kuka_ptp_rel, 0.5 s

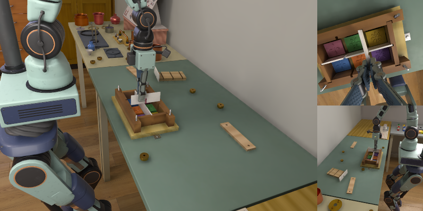R joints 11 11 5 141 -2 29 -3, 323 -31 103, -1 0 -100, -1 -100 0, 3. Torso joints 372. Base. Camera 39 -813 564, 36 78 -51, 92 -38 6

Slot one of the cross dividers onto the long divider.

PTP_REL {A1 -0.33, A2 1.29, A3 -0.13, A4 0.01, A5 -0.29, A6 -1.28, A7 0.47}
GRIP(0.0)
